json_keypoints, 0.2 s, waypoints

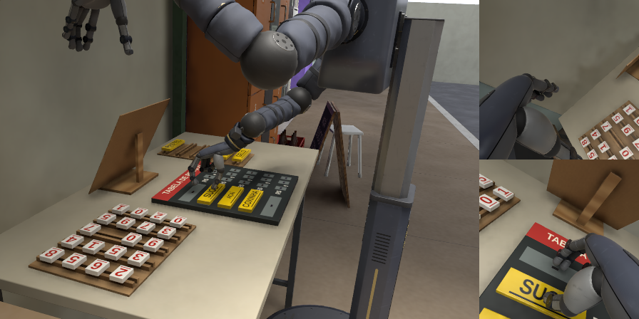R 386 235 903, 4 23 -97, 98 17 8, 42, tips 15 18 124, 23 75 125, 7 75 125, -10 39 65, -22 39 59. L 435 554 1291, 0 0 -100, -100 0 0, 96, tips 15 12 123, 21 -106 124, 4 -106 125, -13 -107 122, -28 -104 102. Base. Camera -164 1169 1344, 40 -86 -32, -89 -44 6
{"right": {"points": [381.1, 207.0, 1019.7, 355.5, 229.4, 900.4, 416.6, 240.2, 905.6], "thumb": [14.9, 17.8, 124.4], "index": [23.4, 75.0, 125.0], "middle": [6.9, 75.3, 124.7], "ring": [-10.1, 39.5, 65.3], "little": [-21.8, 39.4, 59.3]}, "left": {"points": [435.5, 554.3, 1411.4, 377.5, 554.3, 1291.4, 493.5, 554.3, 1291.4], "thumb": [15.0, 12.0, 123.1], "index": [21.1, -105.6, 124.2], "middle": [4.0, -106.2, 125.3], "ring": [-12.6, -106.9, 121.5], "little": [-28.2, -104.4, 102.2]}, "base": [0.0, 0.0, 0.000]}

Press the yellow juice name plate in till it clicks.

{"right": {"points": [382.6, 206.9, 1005.3, 358.9, 229.9, 885.7, 420.2, 240.6, 892.0], "thumb": [15.1, 17.9, 124.4], "index": [23.4, 74.9, 125.0], "middle": [6.9, 75.5, 124.8], "ring": [-10.1, 40.3, 66.1], "little": [-21.5, 39.5, 59.4]}, "left": {"points": [435.6, 554.5, 1411.2, 377.5, 554.5, 1291.2, 493.5, 554.5, 1291.2]}, "base": [-0.1, 0.0, 0.000]}
